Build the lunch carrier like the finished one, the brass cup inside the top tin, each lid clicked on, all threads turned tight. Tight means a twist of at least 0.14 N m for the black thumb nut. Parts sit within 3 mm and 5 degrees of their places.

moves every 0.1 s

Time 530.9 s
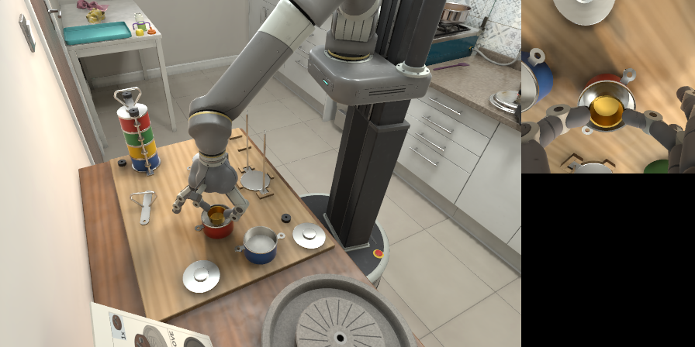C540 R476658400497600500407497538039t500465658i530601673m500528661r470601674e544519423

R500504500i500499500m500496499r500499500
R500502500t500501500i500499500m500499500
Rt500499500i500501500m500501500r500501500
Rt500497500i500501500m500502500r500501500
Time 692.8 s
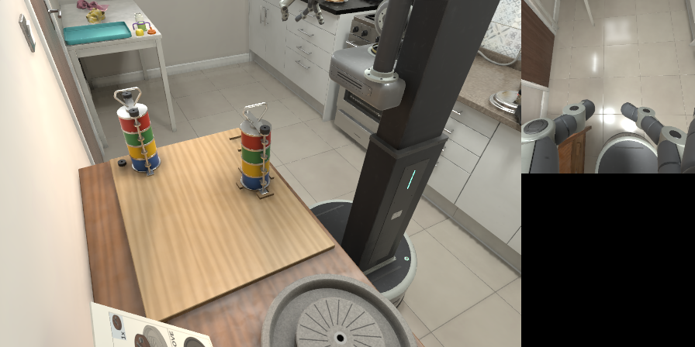C540 R540590605470585544592514537036t500469676i530622659m500529678r470622659e605468513

B489501432
B489501436
R500500500 B490501441
B491501446
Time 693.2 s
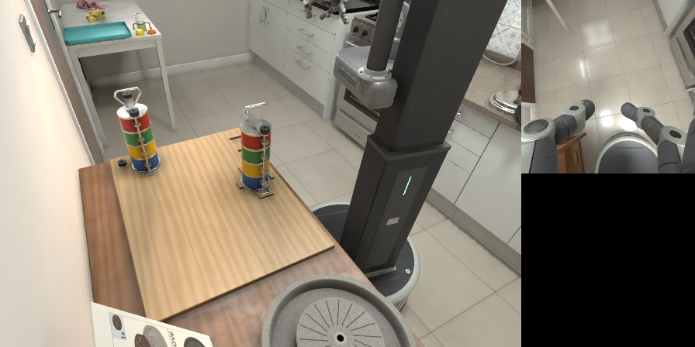C540 R565590613479585549597514518036t500469676i530622659m500529678r470622659e610468510

B491501450
R499500500 B492501455
B493501460
B494501466
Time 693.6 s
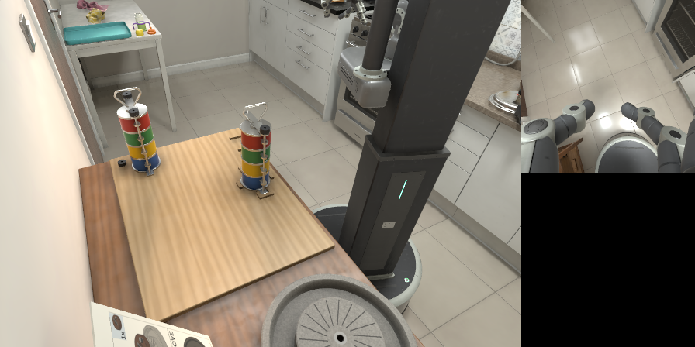C540 R583590615486585551599514504036t500469676i530622659m500529678r470622659e614468507

B495501471
B497501477
B497501483
R499500500500499500500 B498501488
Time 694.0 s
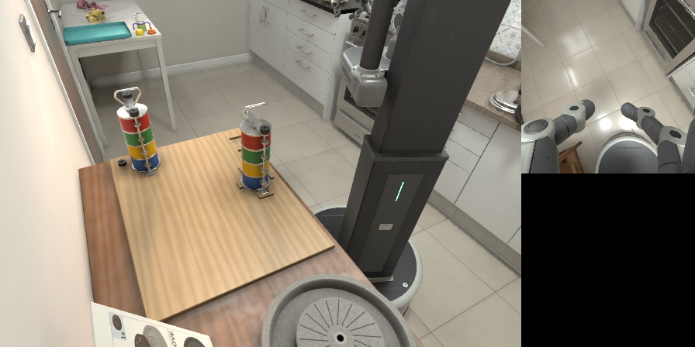C540 R593590616490585552599514497036t500469676i530622659m500529678r470622659e615468505

hold
R500500500
hold
hold
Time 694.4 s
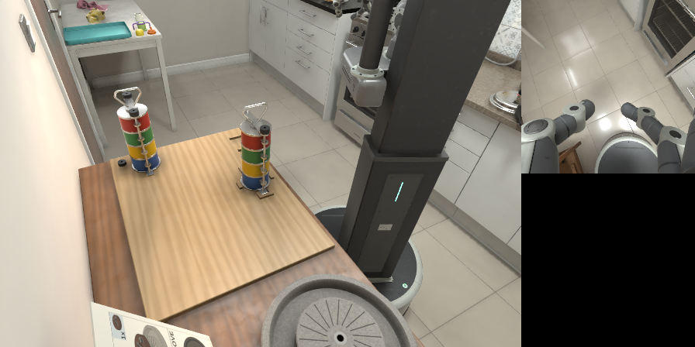C540 R594590616490585552599514497036t500469676i530622659m500529678r470622659e615468505

hold
B501500501
B503500503
B508500508
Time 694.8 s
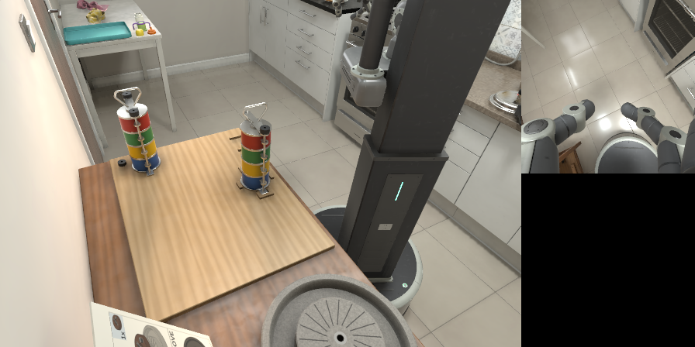C540 R594590616490585552599514497036t500469676i530622659m500529678r470622659e615468506

B513500513
B519500516
B524500520
B528500525
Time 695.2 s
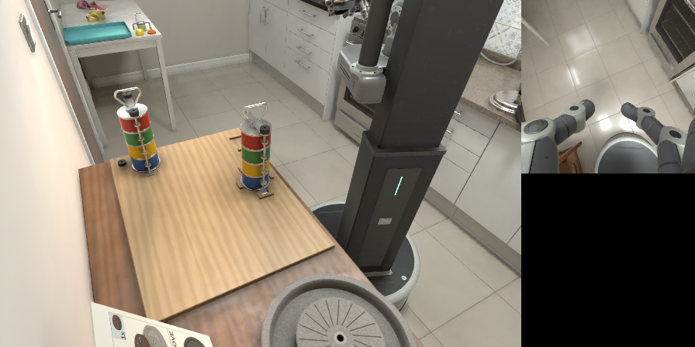C540 R586590622487585552599514503036t500469676i530622659m500529678r470622659e614468513

B532501530
R499500500 B537501536
B542501540
B546502544
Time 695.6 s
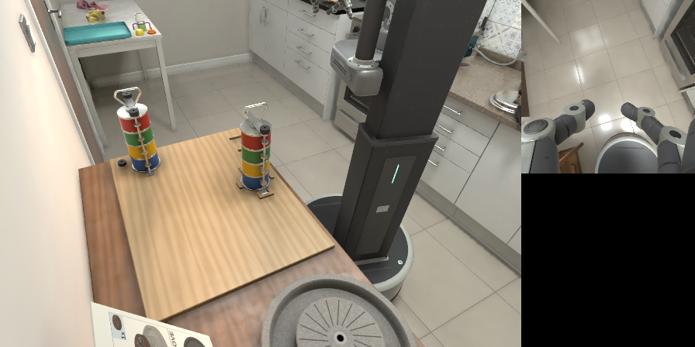C540 R570590634481585550598514514036t500469676i530622659m500529678r470622659e610468529

B550502550
R499500500 B553502552
B556503556
B560503561
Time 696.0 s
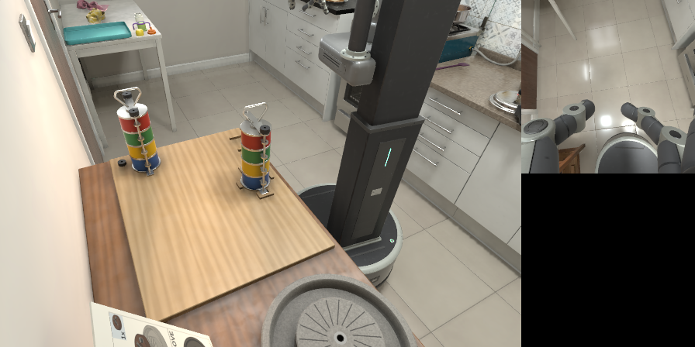C540 R544590648473585546595514529036t500469676i530622659m500529678r470622659e600468551

B563504562
B565504565
B567504566
B569504567
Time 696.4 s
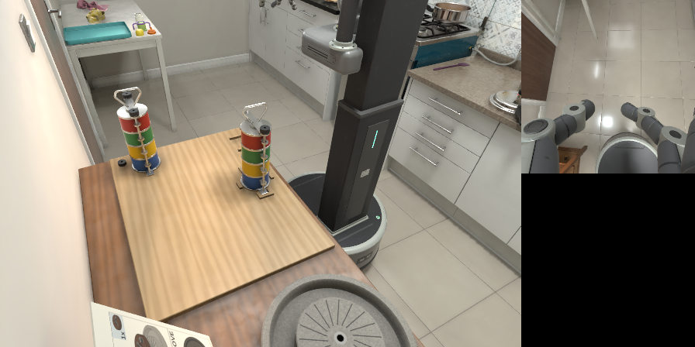C540 R510590659465585540587514548036t500469676i530622659m500529678r470622659e584468575

B571505570
B572505572
R499500499 B572505572
B573505572
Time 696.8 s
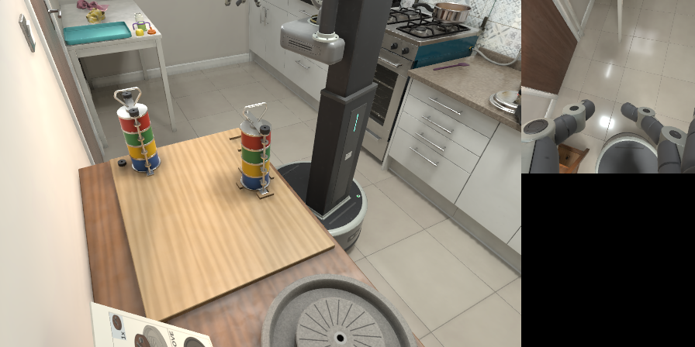C540 R470590663457585531574514566036t500469676i530622659m500529678r470622659e562468597

R500500499 B573506572
B573506572
B572505570
B571505568
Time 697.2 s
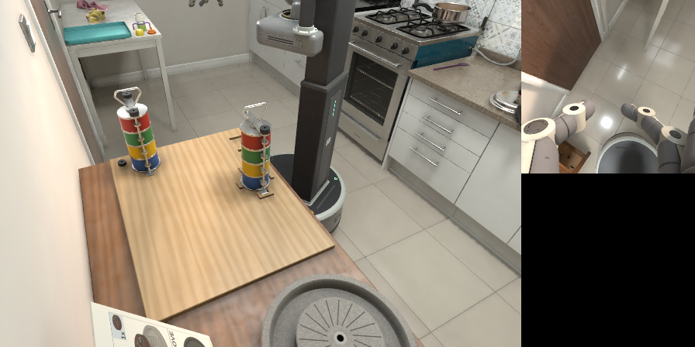C540 R430590657451585520557514581036t500469676i530622659m500529678r470622659e534468614

B570505568
B569505566
B566505563
B563504560
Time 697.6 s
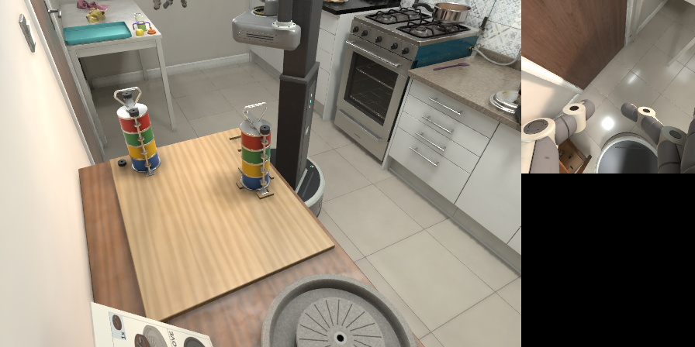C540 R393590644448585509539514591036t500469676i530622659m500529678r470622659e505468624

B561504557
B558504555
R500500500 B555503551
B552503546
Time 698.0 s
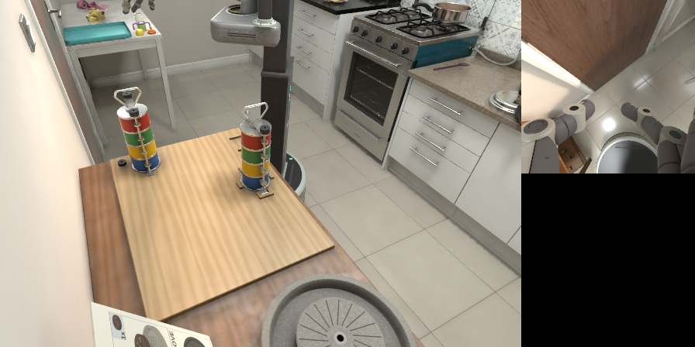C540 R366590626447585500521514597036t500469676i530622659m500529678r470622659e478468628

B548502543
B543502539
B539502535
R501499500 B535501531
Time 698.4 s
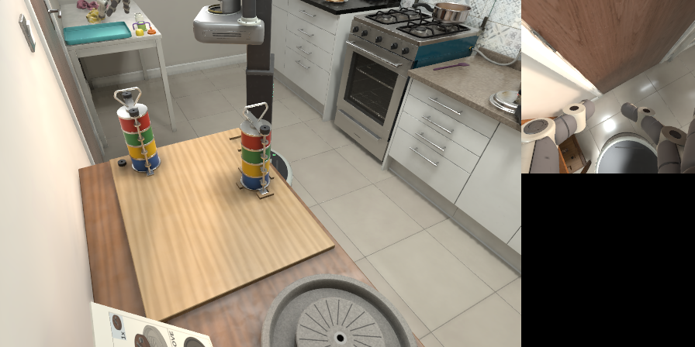C540 R347590610448585492508514599036t500469676i530622659m500529678r470622659e459468627

B531501525
R500500501 B526501522
B520501517
R501500501 B515500511
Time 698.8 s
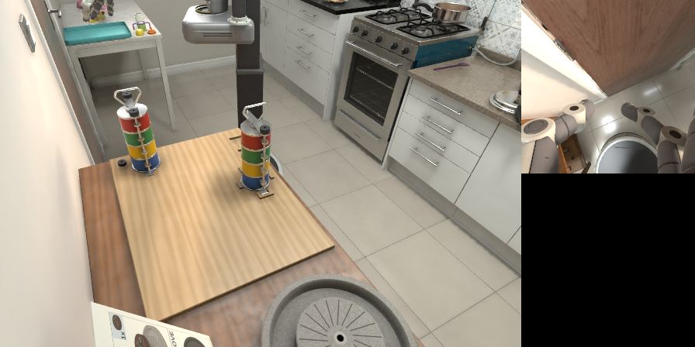C540 R337590600448585488500514599036t500469676i530622659m500529678r470622659e447468625

B511500508
B506500506
B502500505
B500500511
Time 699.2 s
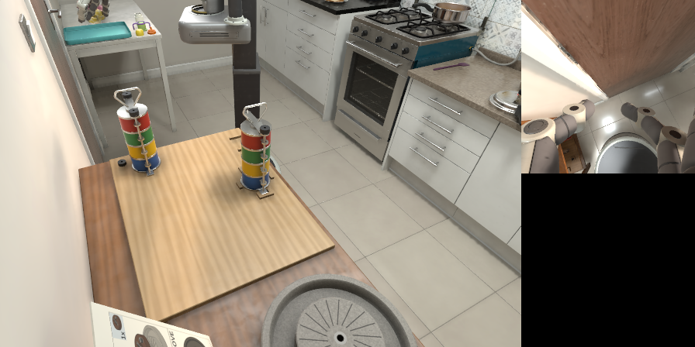C540 R334590598448585488498514599036t500469676i530622659m500529678r470622659e443468625

B499500522
R500500499 B499500533
B500500542
B500500550
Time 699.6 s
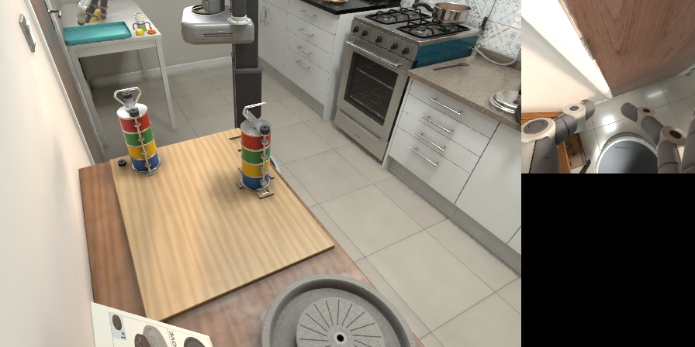C540 R338590586450585483489514598036t500469676i530622659m500529678r470622659e444468623

R500500500 B500500557
B500500565
B500500570
R500500499 B500500574
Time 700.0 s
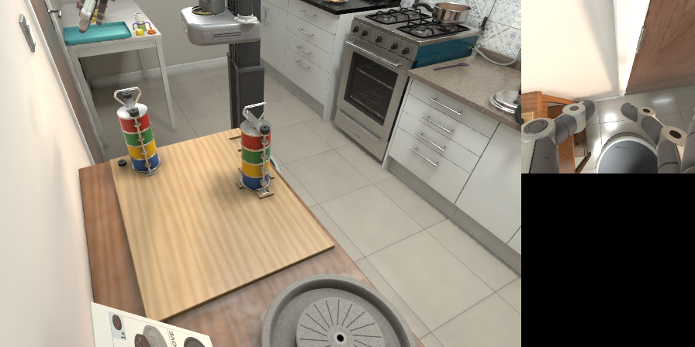C540 R348590563454585474471514595036t500469676i530622659m500529678r470622659e445468619

B499500577
B499500578
B500500578
B500500577
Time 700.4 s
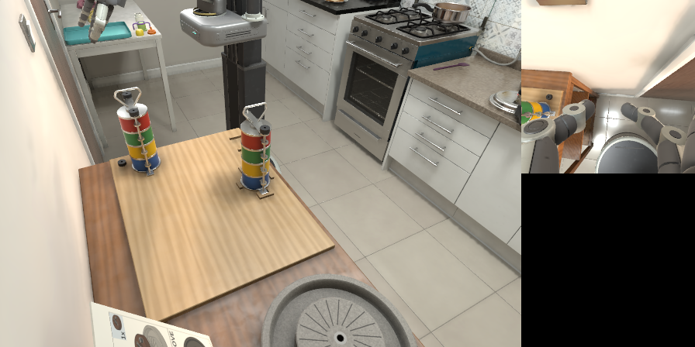C540 R366590537462585463449514585036t500469676i530622659m500529678r470622659e447468615

B499500572
B499500568
B500500563
B500500556
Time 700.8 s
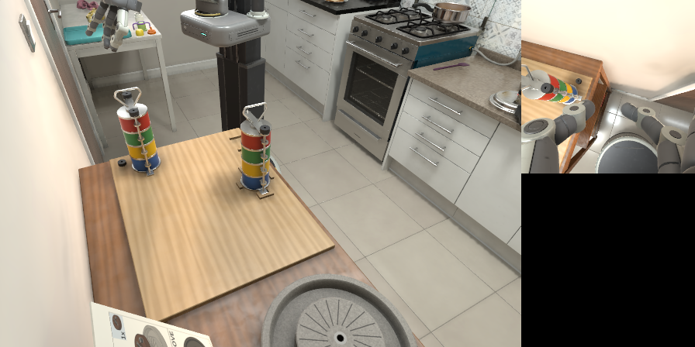C540 R387590518470585456432513572036t500469676i530622659m500529678r470622659e450468612

R499500500 B499500546
B499500537
B500501528
R499500500 B500501517
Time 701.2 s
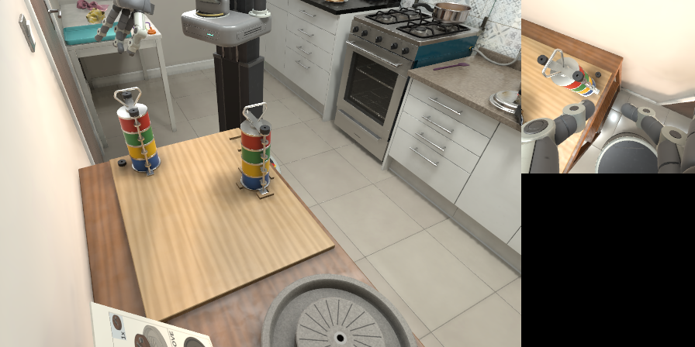C540 R401590510475585453424514564036t500469676i530622659m500529678r470622659e452468610

B500501506
R499500501
hold
hold
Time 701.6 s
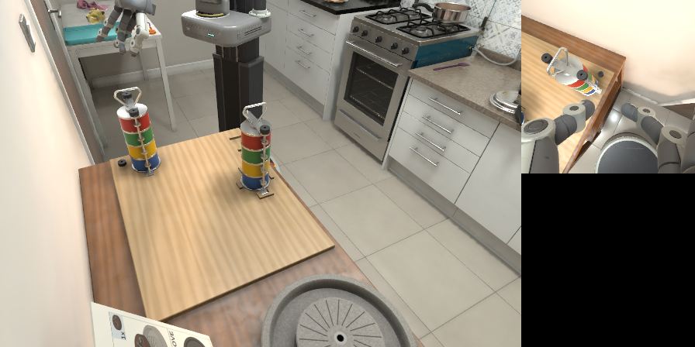C540 R402590509476585453423514563036t500469676i530622659m500529678r470622659e452468610

hold
R486506501499503498500 B500500500
R472513501498507496500
R467518499498509495500
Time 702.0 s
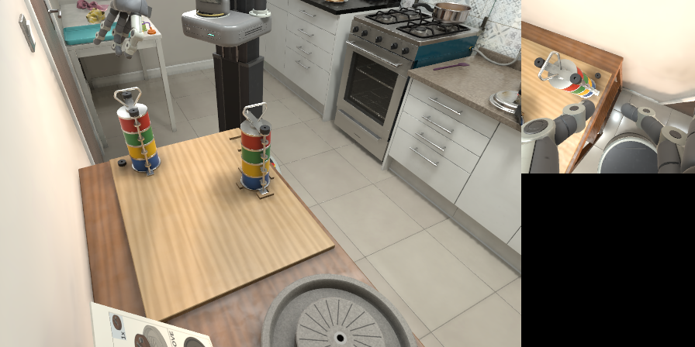C540 R396593510476585453427517566036t500469676i530622659m500529678r470622659e450468606

R469521499498509495500
R472522499497509495500
R476523498497510495500
R479524497497510495500
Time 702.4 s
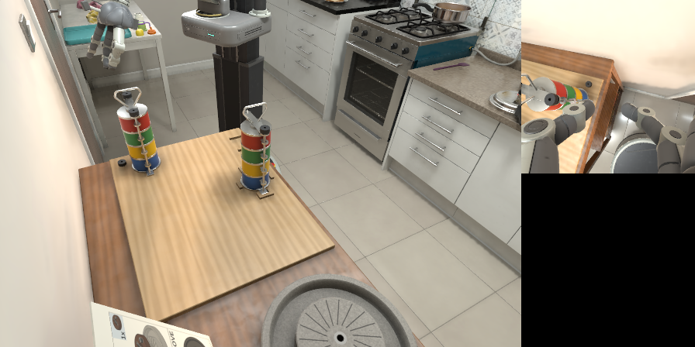C540 R383603509477585453439525575036t500469676i530622659m500529678r470622659e439471595

R481525495497510495500
R483528494497511495500
R485530491496511494500e446519498
R488529489497511493500e455520492
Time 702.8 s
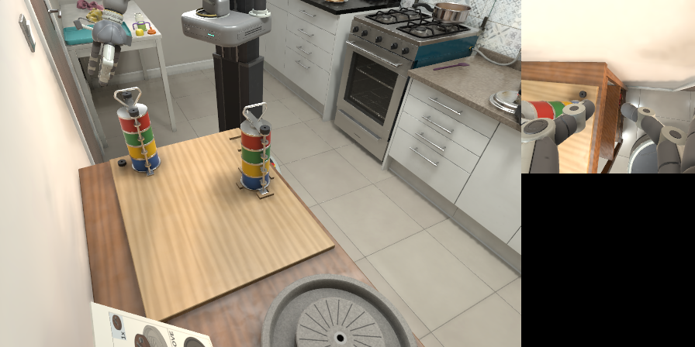C540 R376616506476585453454533583036t500469676i530622659m500529678r470622659e420478591

R492527488499510491500
R497526487502509490500
R499523487503508491500
R500520488503507491500e510512463
